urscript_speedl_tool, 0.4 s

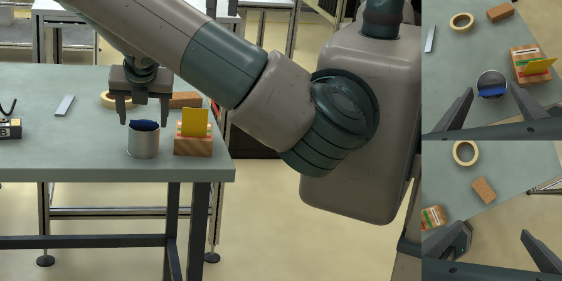R 59 374 1678, 0 100 0, 43 0 90, 128. L -109 539 1318, 0 82 58, 100 0 0, 80. Camera 634, 3 40 91, 100 -8 0

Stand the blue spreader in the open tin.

speedl(in_tool([0.000, 0.000, 0.000, 0.00, 0.00, 0.00]), a=5) # right
rq_move(0) # right
speedl(in_tool([0.050, 0.001, -0.143, 0.00, 0.00, 0.00]), a=5) # left
rq_move(96) # left
